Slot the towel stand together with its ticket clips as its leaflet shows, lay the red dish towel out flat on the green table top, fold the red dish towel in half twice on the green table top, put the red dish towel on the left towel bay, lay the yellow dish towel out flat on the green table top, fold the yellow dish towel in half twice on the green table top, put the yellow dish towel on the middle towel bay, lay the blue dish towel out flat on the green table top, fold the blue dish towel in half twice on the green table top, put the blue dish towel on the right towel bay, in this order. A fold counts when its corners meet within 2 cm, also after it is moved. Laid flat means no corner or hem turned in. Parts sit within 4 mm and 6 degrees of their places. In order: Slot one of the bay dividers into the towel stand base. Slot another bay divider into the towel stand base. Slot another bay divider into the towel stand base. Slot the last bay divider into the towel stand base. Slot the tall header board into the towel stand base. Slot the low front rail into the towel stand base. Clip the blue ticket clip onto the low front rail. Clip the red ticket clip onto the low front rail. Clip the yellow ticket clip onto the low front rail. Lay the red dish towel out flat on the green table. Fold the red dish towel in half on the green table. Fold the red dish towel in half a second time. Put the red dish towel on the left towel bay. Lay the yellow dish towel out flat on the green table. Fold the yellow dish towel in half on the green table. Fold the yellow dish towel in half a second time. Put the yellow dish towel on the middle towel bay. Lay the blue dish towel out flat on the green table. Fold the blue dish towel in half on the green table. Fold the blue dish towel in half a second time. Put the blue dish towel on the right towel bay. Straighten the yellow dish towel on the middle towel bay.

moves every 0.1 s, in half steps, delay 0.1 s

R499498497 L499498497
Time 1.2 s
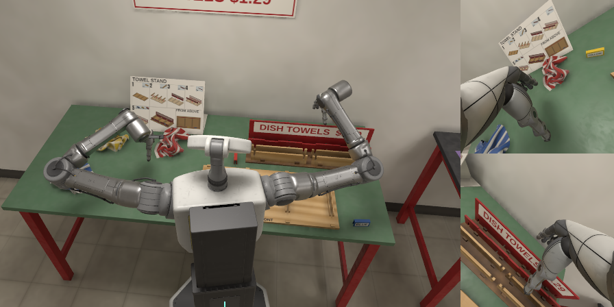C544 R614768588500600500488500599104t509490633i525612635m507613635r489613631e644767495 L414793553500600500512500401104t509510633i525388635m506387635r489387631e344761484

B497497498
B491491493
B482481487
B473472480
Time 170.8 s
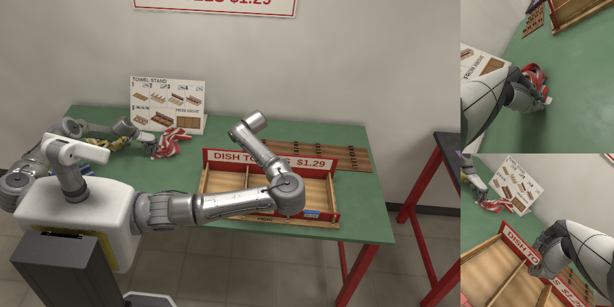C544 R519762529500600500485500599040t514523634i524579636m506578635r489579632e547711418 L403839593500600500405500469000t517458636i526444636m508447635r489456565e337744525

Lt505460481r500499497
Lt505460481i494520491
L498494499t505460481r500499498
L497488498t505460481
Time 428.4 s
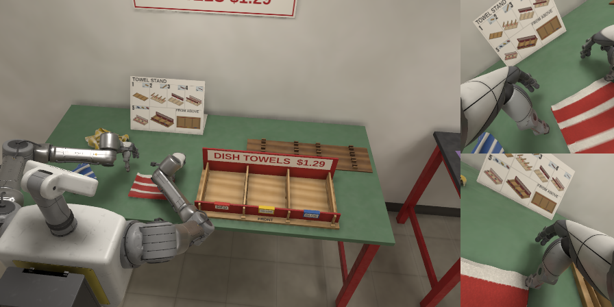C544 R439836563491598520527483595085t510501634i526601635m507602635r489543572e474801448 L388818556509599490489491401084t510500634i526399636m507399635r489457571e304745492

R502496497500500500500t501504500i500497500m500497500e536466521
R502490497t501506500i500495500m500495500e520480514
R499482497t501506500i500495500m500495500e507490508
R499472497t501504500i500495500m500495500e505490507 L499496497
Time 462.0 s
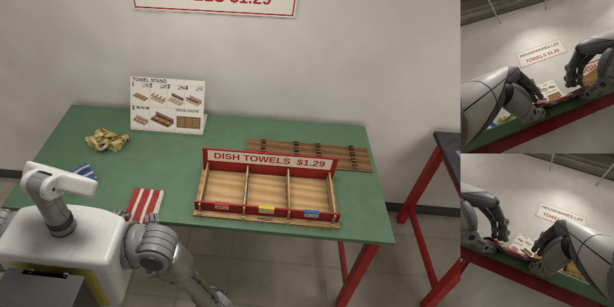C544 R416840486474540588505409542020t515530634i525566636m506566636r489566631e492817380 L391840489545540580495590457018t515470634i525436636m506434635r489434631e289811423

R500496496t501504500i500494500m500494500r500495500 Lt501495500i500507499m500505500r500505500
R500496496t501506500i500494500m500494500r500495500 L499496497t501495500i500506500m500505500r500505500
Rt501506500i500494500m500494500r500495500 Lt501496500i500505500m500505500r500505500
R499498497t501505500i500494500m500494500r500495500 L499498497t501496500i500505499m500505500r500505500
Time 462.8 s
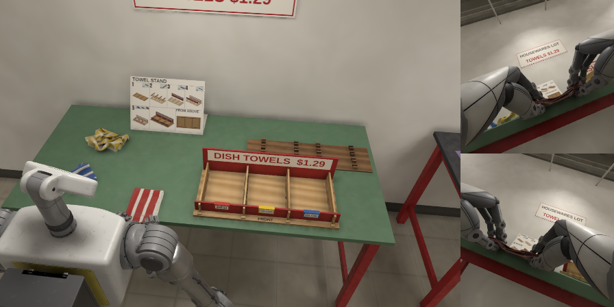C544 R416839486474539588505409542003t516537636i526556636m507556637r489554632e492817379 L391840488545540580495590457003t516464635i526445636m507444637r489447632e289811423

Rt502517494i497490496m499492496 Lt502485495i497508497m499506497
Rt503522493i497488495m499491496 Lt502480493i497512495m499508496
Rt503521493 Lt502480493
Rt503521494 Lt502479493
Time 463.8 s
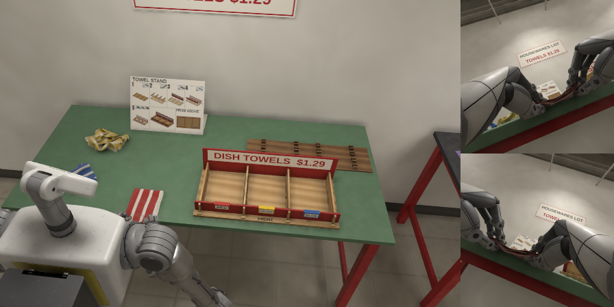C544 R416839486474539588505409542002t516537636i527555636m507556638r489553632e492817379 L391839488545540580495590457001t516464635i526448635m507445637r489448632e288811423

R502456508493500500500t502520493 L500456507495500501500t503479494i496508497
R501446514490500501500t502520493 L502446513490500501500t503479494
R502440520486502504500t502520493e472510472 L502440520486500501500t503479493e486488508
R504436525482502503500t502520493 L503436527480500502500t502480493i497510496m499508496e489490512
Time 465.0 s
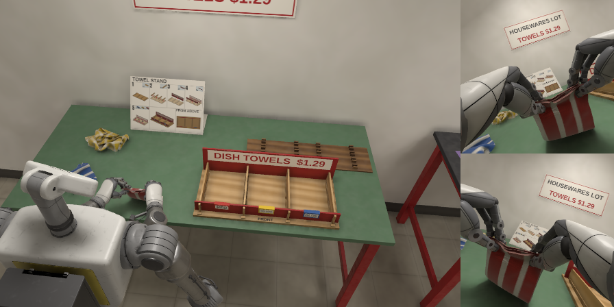C544 R418805504471569567508433573002t516537636i527555636m507555638r489552632e483821388 L393805507543569559492567427001t516463636i525446636m506445637r489448632e286804436

R504442541478500501500t502521493 L504442541479498504500t502480494e517464574
R506442542481500501500t502521493 L506444542480500502500t502480493e516458573
R507442543483500502500t503521493 L507444543483500502500t502480493e515454571
R506444545486500501500t503521493 L506444545487500502500t502480493e517454567
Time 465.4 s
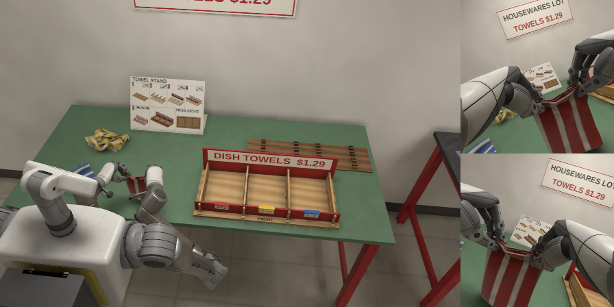C544 R418795512470577557509443582002t516537636i527555636m507555638r489552632e487815412 L394794515542577549491557418001t516463636i525446636m506446637r489448632e288797452

R506446545487500502500t503521493 L505446547489500503500t502480494e515452562
R507446548490502501500t503521493 L505448547489500503500t502480494e516452557
R507448548490502501500t503521493 L507448548490498501500t502480494e516450553
R507452548490500501500t503521493 L506452550490498501500t502480494
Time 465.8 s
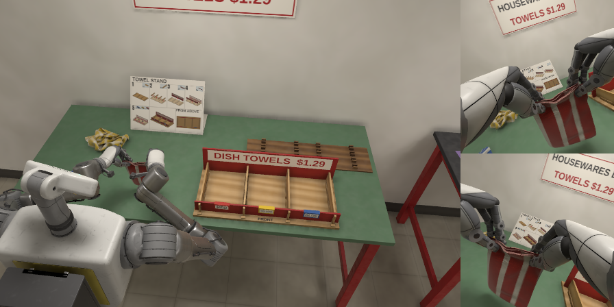C544 R420782524469582548510452587002t516537636i527555636m507555637r489552632e488807430 L395782526540582540490547413001t516463636i525446636m506446636r489448632e291786465

R508456551492500502500t503521493 L507456552490500501500t502480494
R509464556493500500500t503521493 L508464555493500500500t502480494
R509472561495500501500t503521493 L507472560496500500500t502480494
R511478562496500500500t503521493 L508478562496500500500t502480493e517466531
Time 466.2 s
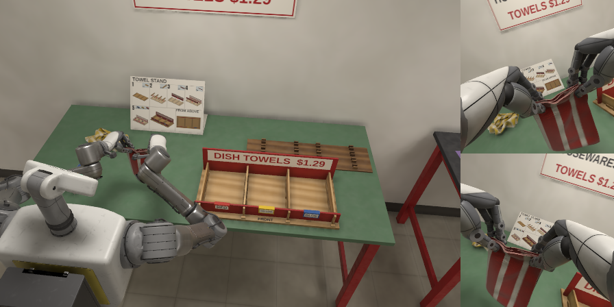C544 R421774536468585542510459591002t516537636i527555636m507555637r489552632e487798444 L397774538540585534490541409001t516463636i525446636m506446637r489448632e294777474

R509482561497502501500t503521493 L506480561496498500500t502480493e518466529
R508482558497502501500t503521493 L507482557497498501500t502480493
R507484548t503521493 L507486548t502480494
R506488533500500500500t503521493 L504490532500500500500t502480494
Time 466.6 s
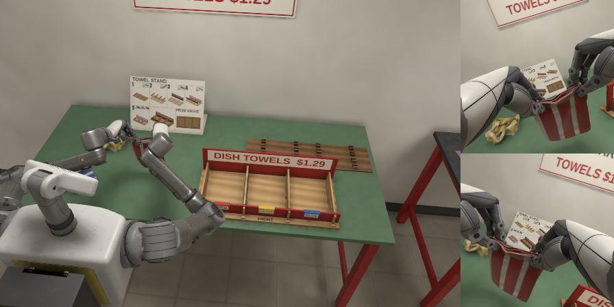C544 R422771549468586539511462592002t516537636i527555636m507555637r489552632e485791453 L398771552539586531490538408001t516463636i525447636m506446636r489448632e298770480

R505494519500500500500t503521493 L502492520t502480494
R501496505t503521493 L500494507500500500500t502480494
Rt503521493 Lt502480494
Rt503521493 Lt502480494
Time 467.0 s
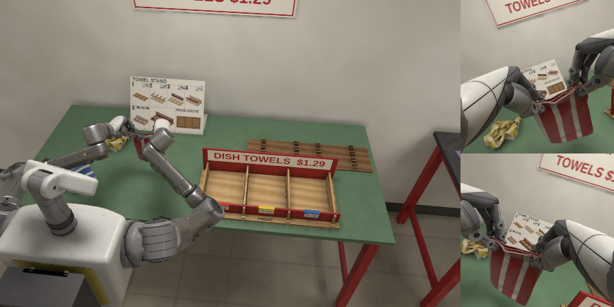C544 R423770553468586539510462592002t516537636i527555636m507555637r489552632e484788456 L398770556539587531490538408001t516463636i525446636m506446636r489448632e300768482

Rt503521493 Lt502480494
Rt503521493 Lt502480493
Rt503521493 Lt502480493
R501498498t503521493 Lt502480493
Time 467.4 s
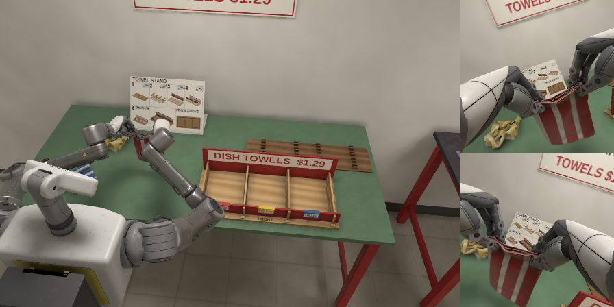C544 R423770553468586539510462592002t516537636i527555636m507555637r489552632e484788456 L398770556539586531490538408001t516463636i525446636m506446636r489448632e299768482

Rt503521493 Lt502480494
Rt503521493 Lt502480494
Rt503521493 Lt502480494
Rt503521493 Lt502480494
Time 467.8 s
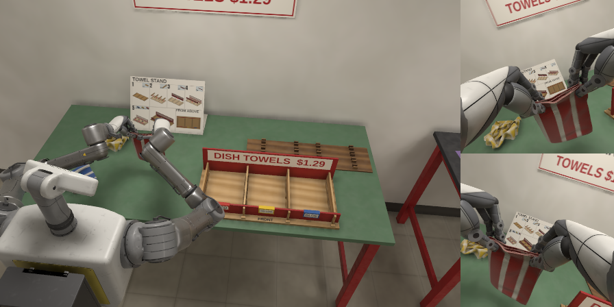C544 R423770553468586539510462592002t516537636i527555636m507555637r489552632e484788456 L398770556539586531490538408001t516463636i525446636m506446636r489448632e299768482

Rt503521493 Lt502480494
Rt503521493 Lt502480494
Rt503521493 Lt502480494
Rt503521493 Lt502480493
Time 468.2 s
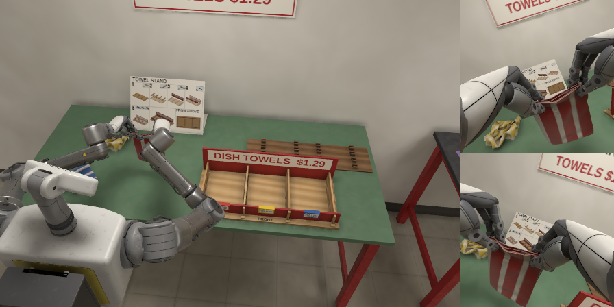C544 R423770553468586539511462592002t516537636i527555636m507555637r489552632e484788456 L398770556539586531490538408001t516463636i525446636m506446636r489448632e299768482

Rt503521493 Lt502480493
Rt503521493 Lt502480493
Rt503521493 Lt502480494 B500498500
Rt503521493 Lt502480494 B500491500
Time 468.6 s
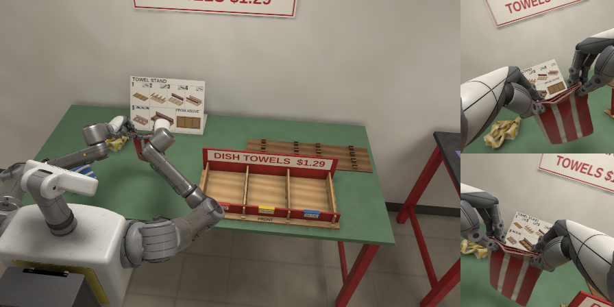C544 R423770553468586539511462592002t516537636i527555636m507555637r489552632e484788456 L398770556539586531490538408001t516463636i525447636m506446636r489448632e299768482

Rt503521493 Lt502480494 B500480500
Rt503521493 Lt502480494 B500470500
Rt503521493 Lt502480494 B500461500
Rt503521493 Lt502480494 B500452499
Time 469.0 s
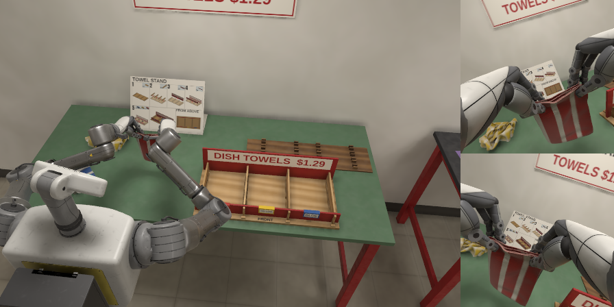C544 R432770552469587539510462592002t516537636i527555636m507555637r489552632e492788455 L407770555540586531490538408001t516463636i525446636m506446636r489448632e307768482

Rt503521493 Lt502480494 B500445499
Rt503521493 Lt502480493 B500439500
Rt503521493 Lt502480493 B500436500
Rt503521493 Lt502480493 B500433499
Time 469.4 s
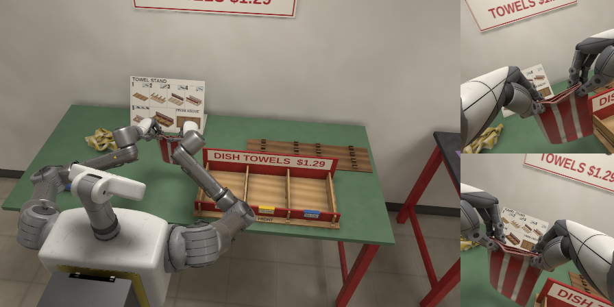C544 R457770549468586539511462592002t516537636i527555636m507555637r489552632e515788452 L432770552540586531490538408001t516463636i525446636m506446636r489448632e330768479

Rt503521493 Lt502480494 B500432499
Rt503521493 Lt502480494 B500431500
Rt503521493 Lt502480494 B500434500
Rt503521493 Lt502480494 B500438499
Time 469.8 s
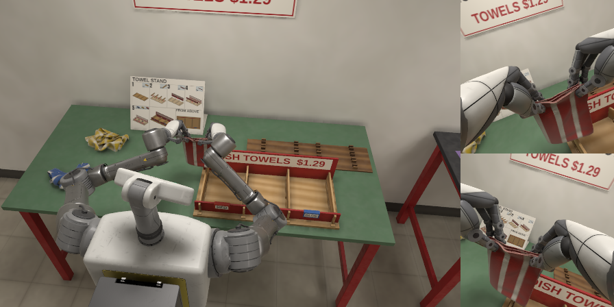C544 R487770545468586539511462592002t516537636i527555636m507555637r489552632e544788449 L462770548539587531490538408001t516463636i525446636m506446636r489448632e359768476

Rt503521493 Lt502480494 B500444499
Rt503521493 Lt502480494 B500450499
Rt503521493 Lt502480494 B500458500
Rt503521493 Lt502480493 B500467500
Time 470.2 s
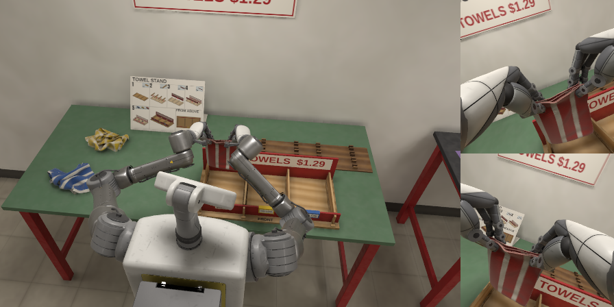C544 R511770543468586539511462592002t516537636i527555636m507555637r489552632e569788446 L486770545539587531489538408001t516463636i525446636m506446636r489448632e384768473

Rt503521493 Lt502480493 B500477500
Rt503521493 Lt502480493 B500487500
Rt503521493 L494498499t502480494
Rt503521493 Lt502480494
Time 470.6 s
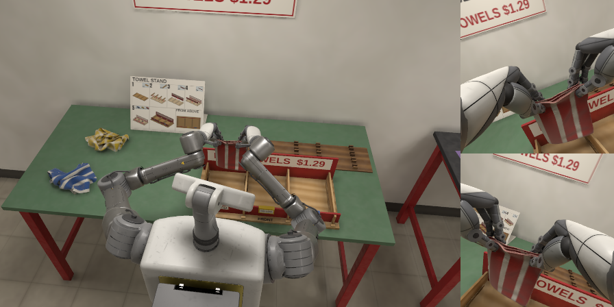C544 R519770542468586539511462592002t516537636i527555636m507555637r489552632e579788445 L495770544539587531489538408001t516463636i525447636m506446636r489448632e394768472

Rt503521493 Lt502480494
Rt503521493 Lt502480494
Rt503521493 Lt502480494
Rt503521493 Lt502480494
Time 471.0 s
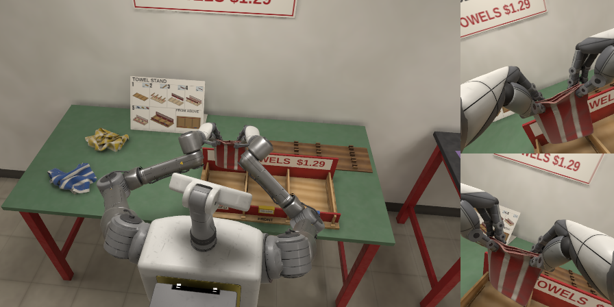C544 R518770542469586539511462592002t516537636i527555636m507555637r489552632e579788444 L494770545540586531490538408001t516463636i525446636m506446636r489448632e395768472

Rt503521493 Lt502480494
Rt503521493 Lt502480493
Rt503521493 Lt502480493
Rt503521493 Lt502480493
